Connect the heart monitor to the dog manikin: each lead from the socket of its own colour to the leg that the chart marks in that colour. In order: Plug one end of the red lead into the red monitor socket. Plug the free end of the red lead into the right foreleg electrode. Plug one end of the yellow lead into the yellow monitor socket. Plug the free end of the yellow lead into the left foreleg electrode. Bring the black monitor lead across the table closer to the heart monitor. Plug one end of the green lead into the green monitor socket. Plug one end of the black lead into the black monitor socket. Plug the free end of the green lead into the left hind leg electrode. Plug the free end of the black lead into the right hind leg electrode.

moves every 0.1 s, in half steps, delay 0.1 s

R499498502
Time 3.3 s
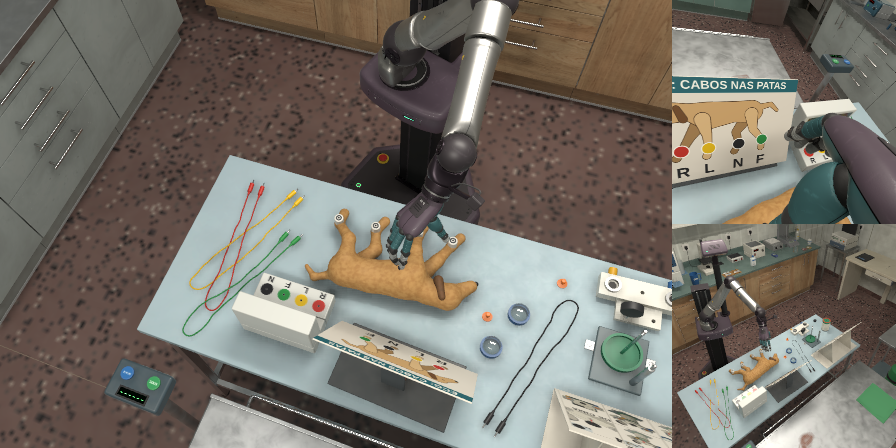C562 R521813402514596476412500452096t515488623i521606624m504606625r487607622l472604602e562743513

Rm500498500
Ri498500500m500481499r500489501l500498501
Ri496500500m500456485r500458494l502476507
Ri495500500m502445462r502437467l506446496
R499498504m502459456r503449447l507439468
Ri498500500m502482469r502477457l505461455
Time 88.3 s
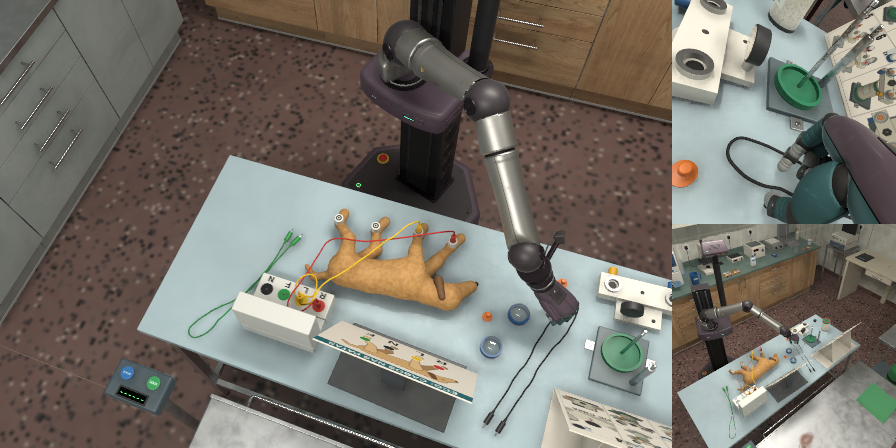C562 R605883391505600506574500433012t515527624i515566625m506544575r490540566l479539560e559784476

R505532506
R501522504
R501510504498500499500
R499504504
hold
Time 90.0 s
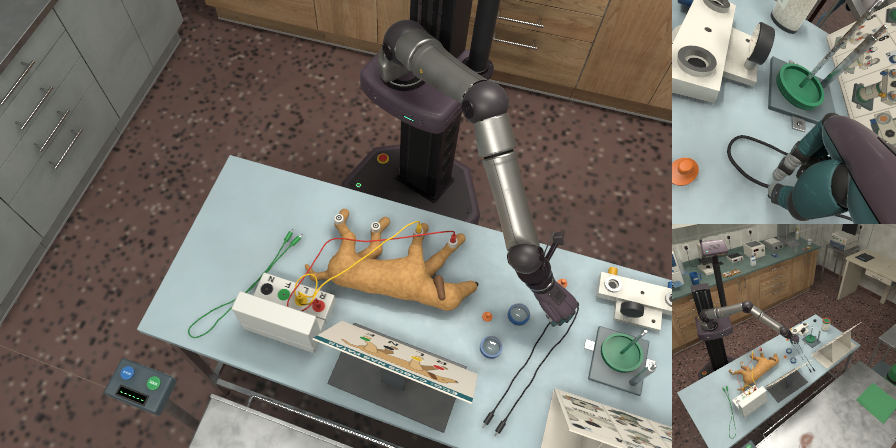C562 R605880390505600505574500433000t515538625i517552626m506544575r490540566l479539560e558782476

Rt501505498i501493498m500500499r500500499l500500499
Rt501510496i502488496m500500497r500500497l501500497
Rt502514495i503483494
Rm500500497
R501504504t502510496i502490496m500500499
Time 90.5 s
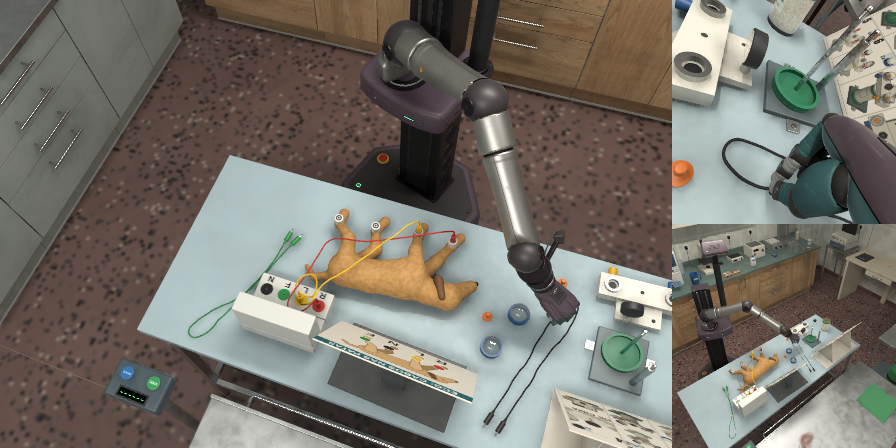C562 R605879390505600505575500433000t515540624i517549625m506544572r490540564l479539557e558782476

R502512507t501501499i500502500m500500501r500500501l500500501
R505524510t500493500i498512501m500500503r500500502l500500502
R507532512t500491500i498515501m500500503
R505536510i499509500r500500502e515528498
R504534507t500496500e511528497
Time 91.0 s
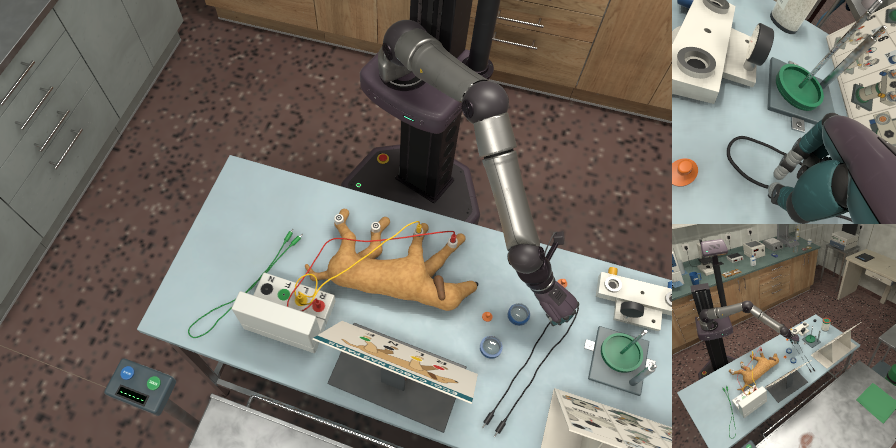C562 R605883391505600505574500433004t515533624i515561626m506544574r490540565l479539559e558784476

R503528505e509526497
R501522502e504522495
R499514502e503516497
Ri499502500e503514497
hold
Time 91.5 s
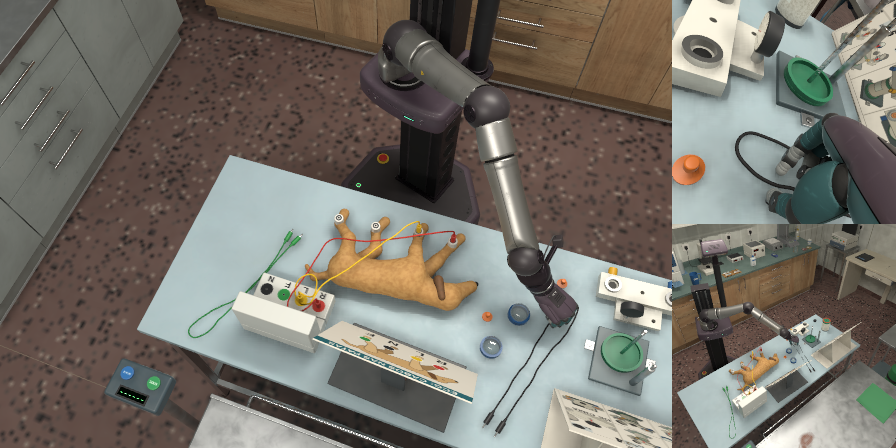C562 R606886391505600505574499433006t515531624i516561625m506544574r490540566l479539559e559787476

hold
Ri499503501
Rt500504499i500498499m500500499r500500499
R497510503t501508498i501493498m500500497r500500497l500500498
R497506503t501509498
R499502504t501513496i502491497m500500497r500500497l501500497
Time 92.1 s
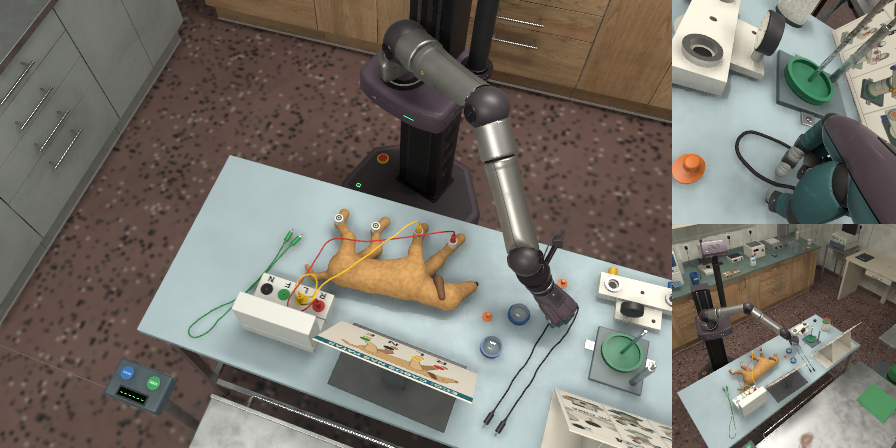C562 R606887391505600505574500433000t516535623i516555623m506544572r490540564l479539558e559787476

Rt501516494i502487495m500500497r500500497
Rt501515495i502487495m500500497r500500497l501501498
R499496504m500500497r500500497l500500498
Ri502489495m500500497r500500497l500500498
Rt501513495i502487494m500500497l500500498
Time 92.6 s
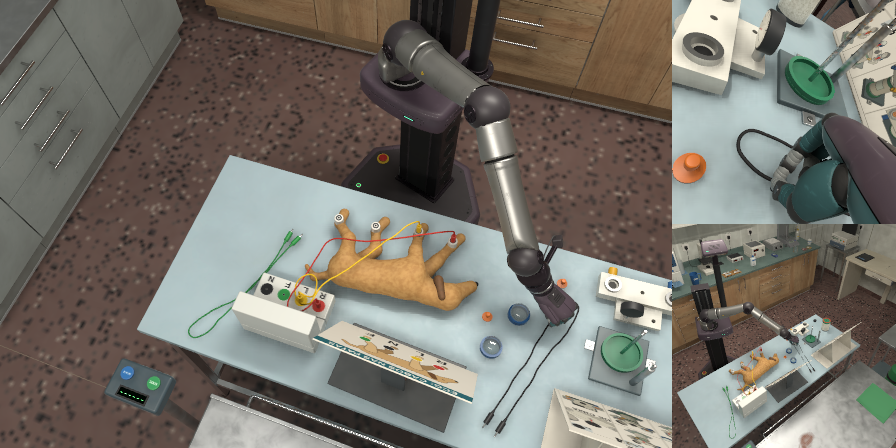C562 R606887391505600505575500433000t516542621i517552623m506544568r491540560l479539554e559787476

Rm500500497r499501497l500501498
Rt502514494m500500497l500501498
Ri503486494
Rm500501498r500501499l500501499
hold
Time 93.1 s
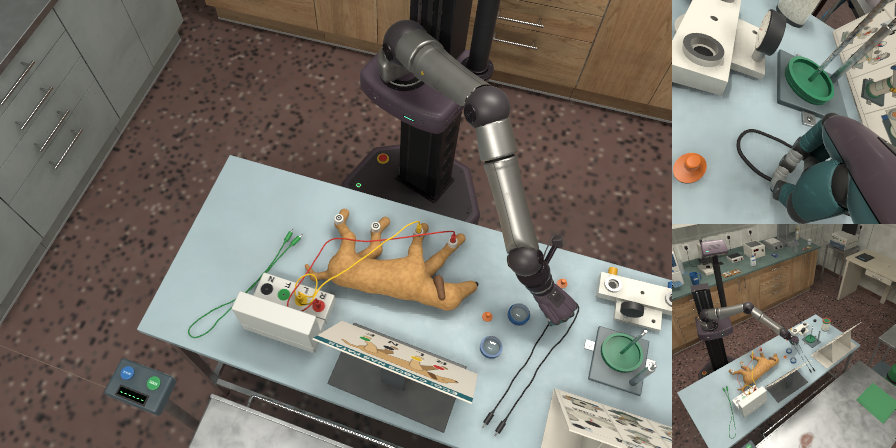C562 R606887391505600505574500433000t516543621i521551623m507544564r490541557l479541552e559787476

R499502502i498486493r500502499l500501499
R499504502t501514495
R499506502i495488494
R499504504i493492496
R499498504i497490495
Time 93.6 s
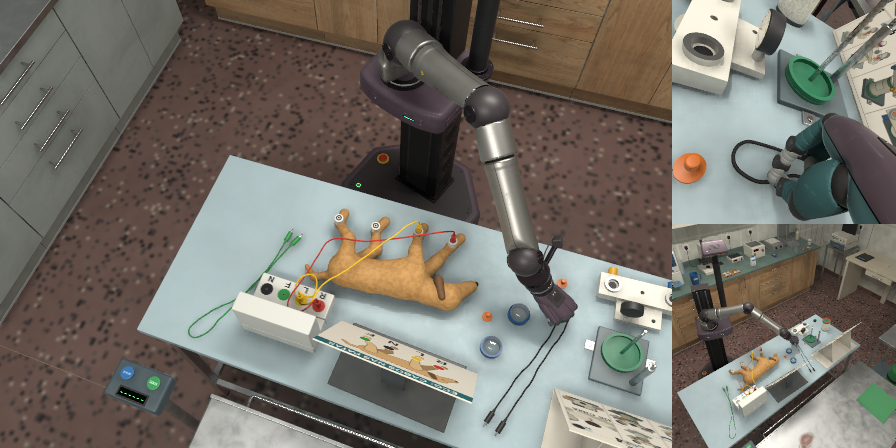C562 R606887392505600505575500433000t509547620i518548622m507545563r490543556l478542551e559787475

R498490501t508511496i502488494
R498480501i501488494
R496468499i498493497
R493456496
R492450493t505487506i497513506m500499505r500499504l501498504
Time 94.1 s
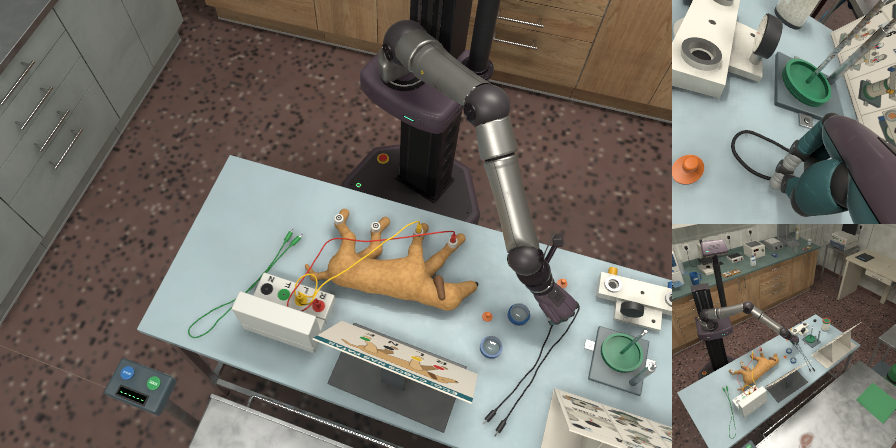C562 R605884391505600505575500433000t509552618i519542620m507545563r490543556l478542551e559785476

R492458493t506491506i498509505m500498512r500498510l501497509
Rr500498509
Rt508497502i500502501m500500506r500499505l500500504
R499494502t508506498i501492497m500500498r500500499l500501499
Rt510514493i503485492r500500497l501500497
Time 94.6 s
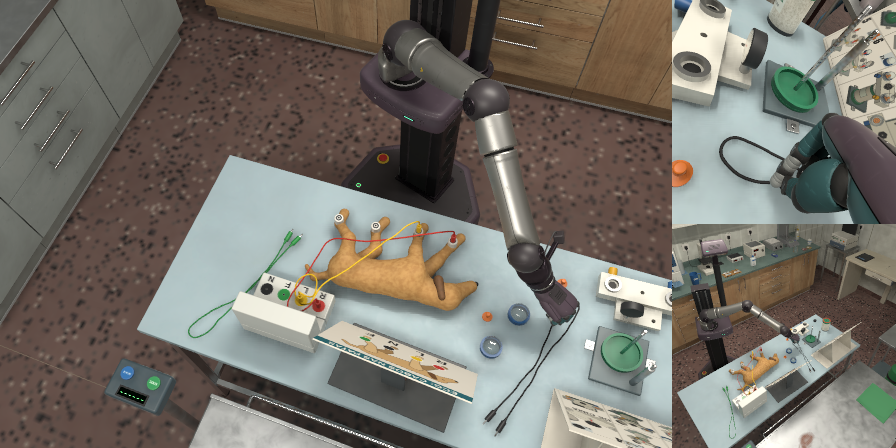C562 R604879390505600505574500433000t508550621i518544623m507544573r490540565l479539559e558782477

Rt509514494m500500497r500500497l501500497
Rt509513495m500500497r500500497
Ri502491495l500500498
Rt507507498i500498499r500500498
Rt503488505i497520507m500499500r500500499
Rt503468508i495545508m500500502r500500502l500500501
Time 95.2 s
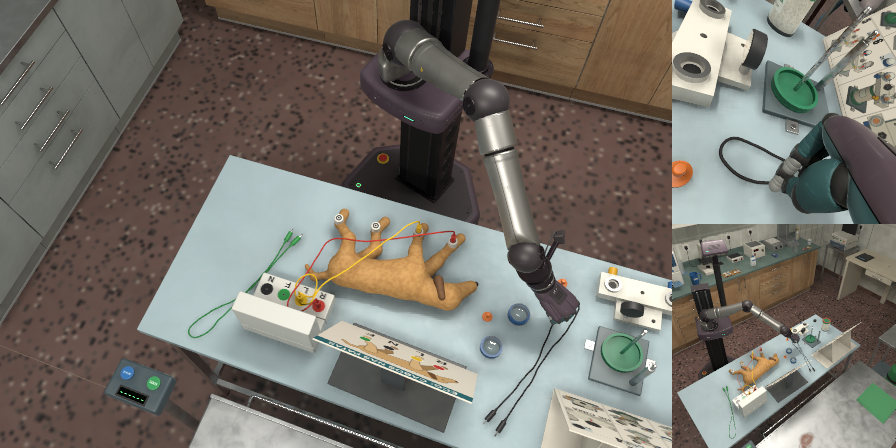C562 R605878390505600505574500433000t508551620i518543622m506544570r490540560l479539555e558782477

Rt503451506i496555504r500501503l500500503
Rt506449500i499543499m500500504r500500504l500500503
Rt505467496i501520497m500500502r500501503l500500504
Rt504481496i501512497m500500502r500500502l500500502
Rr500500502
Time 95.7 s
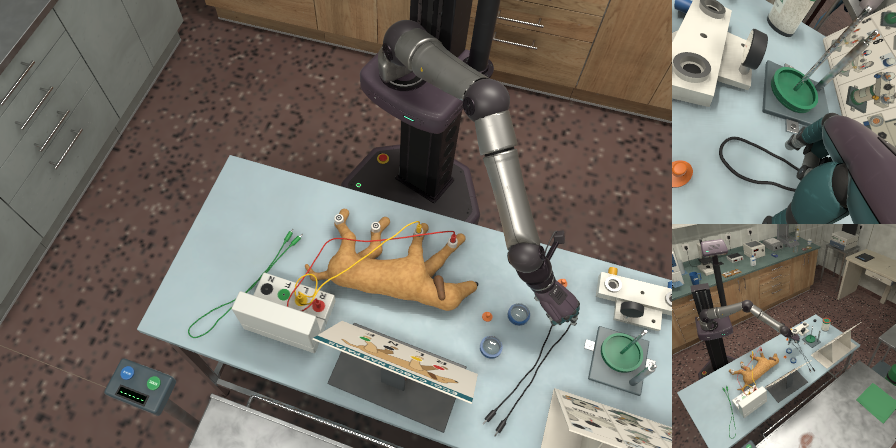C562 R605878390505600505574500433065t515492624i515600626m506544574r490541565l479539559e558782477

hold
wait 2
Rt500510501i500495501
Rt500516500i500488501
Rt500514499i500488501
Rt500510494i500492499
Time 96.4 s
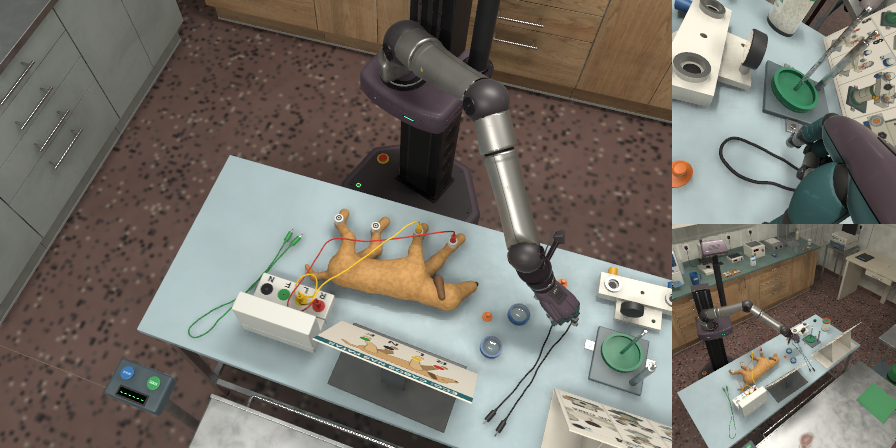C562 R605878390505600505574500433053t516501624i515594627m506544574r490540566l479539559e558782477

Rt500511487i500492489
Rt500511484i500490484
Rt501511488i501490484
Rt501512494i501490491
Rt501511498i501489497
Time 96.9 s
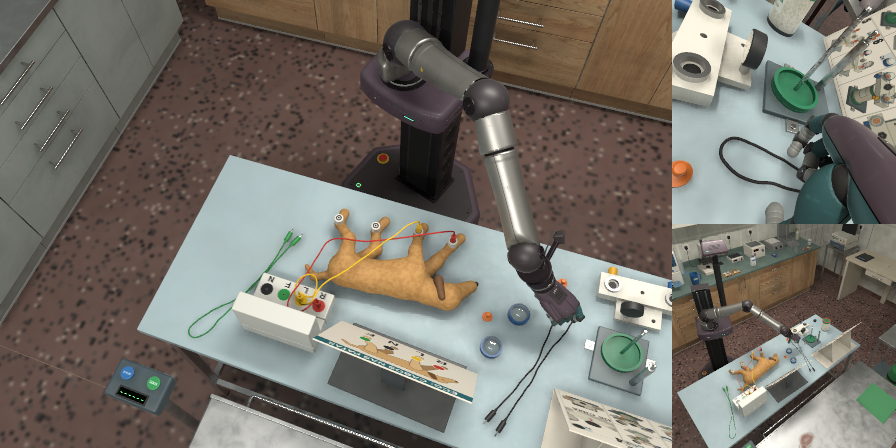C562 R605878390505600505574500433028t516518607i516578609m506544574r490540566l479539559e558782477

Rt501511499i501490499
Rt501506500i501490500
Ri501495500
Rt500502500i500496500
Rt499496499i500498499m500500499r500500499
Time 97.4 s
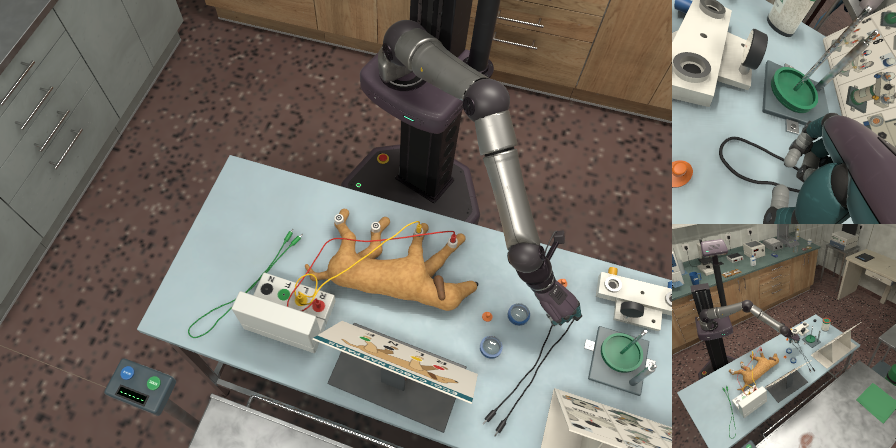C562 R605878390505600505574500433009t518530606i518564608m507544574r490540566l479539559e558782477

Rt500499500i500499500m500499500r499500500
Rt500499500i500498500
Rt501503499i501496499m500500498r500500498l500500499
Rt500501500i500499500m500501500r501500500l501500500
R503502505t500503499i500498499m500500499r500500499l501500499
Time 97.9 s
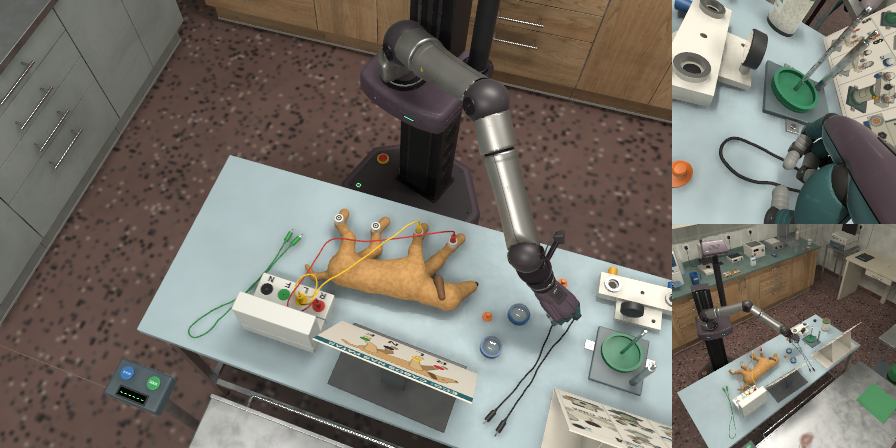C562 R605878390505600505574500433007t518530606i518561607m507543573r490540565l478539559e558782477

R514522517502496499500t500501501i500502501m500500502r500500501l500500501
R526546531506494495500l500500501
R528554533i500502501
R523548528503496497500
R511538518
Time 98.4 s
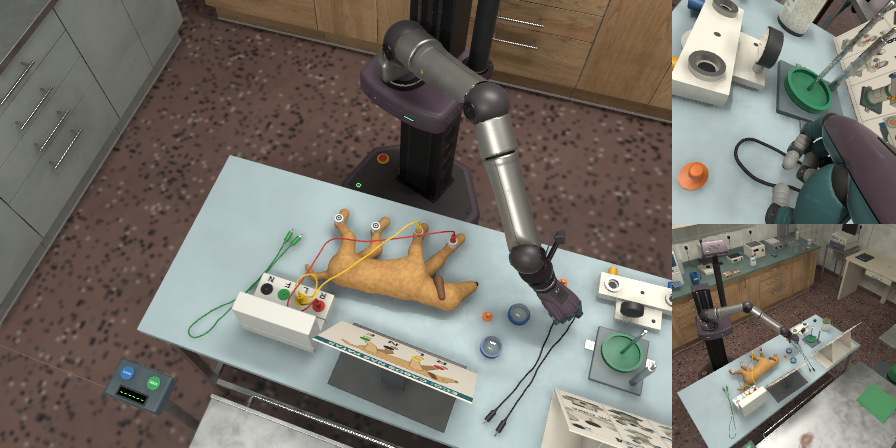C562 R608885394506600508576500435006t518531606i518563608m507543575r490540566l479539560e559786476

R505530510
R501524504
R499518502
hold
hold
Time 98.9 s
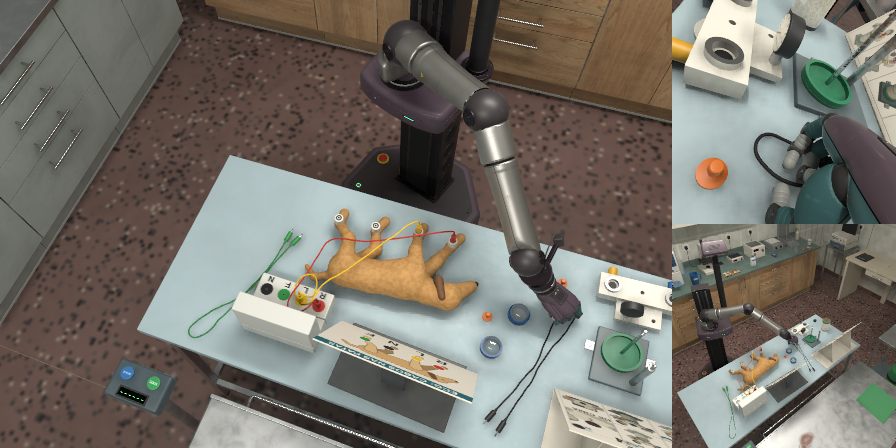C562 R609891395507599508577500436007t518531607i518563608m507544575r490540566l479539560e559789475

R499500504
Rt500505500i500495500
hold
Ri500495500
Ri501495500
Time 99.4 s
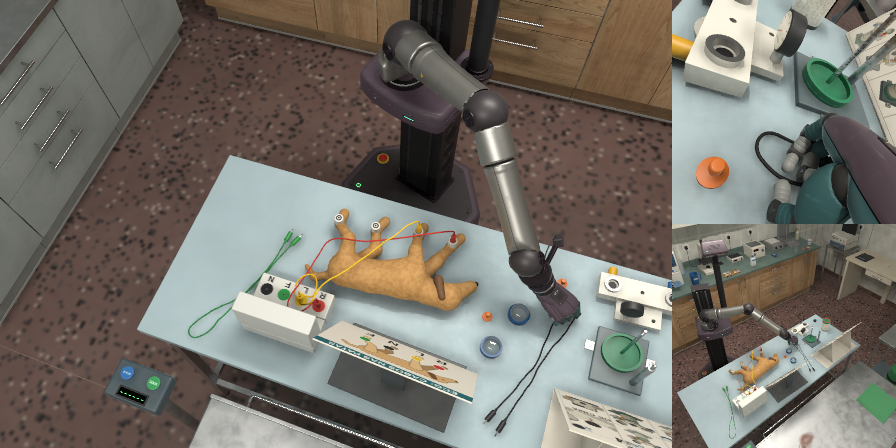C562 R609891395507599508577500436000t518536607i518558608m507544575r490540566l479539560e559789475

Rt500501500i501495500
Rt500501500i501495500
Rt500498500i500499500
R501498502t500502498i500497498m500500498r500500499l500500499
Rt501505497i501495497m500500497r500500497l501500497
R499496502m500500497
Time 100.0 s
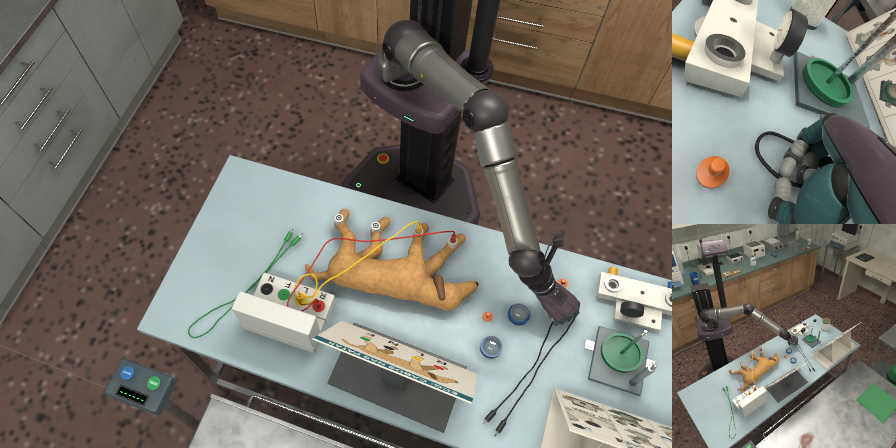C562 R609891395507599508577500436000t518537605i519552607m507544574r490540566l479539559e559789475

R499492502m500500497r500500497l501500497
R499488502i500496498m500500497r500500497l501500497
R499482502t500505498m500500497
R499476502m500500497r500500497l500500498
R498470501i501495498m500500497r500500497l500500498
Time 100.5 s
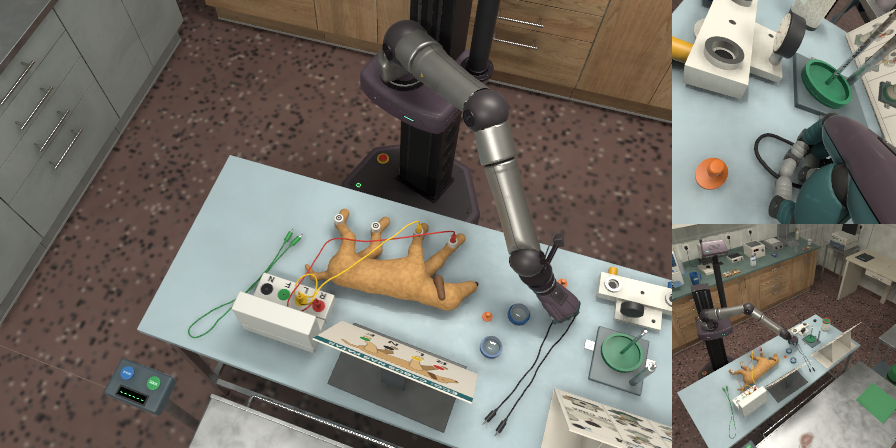C562 R609890395507599508577500436000t518538606i519551607m507544569r490540561l480539555e559788475

R496464499m500500497l500500498
R494460498m500500497r500501498l500501498
R496466499t501506497m500500497
Ri501495497m500501498r499501498
Rm500501498r499501499l500501499
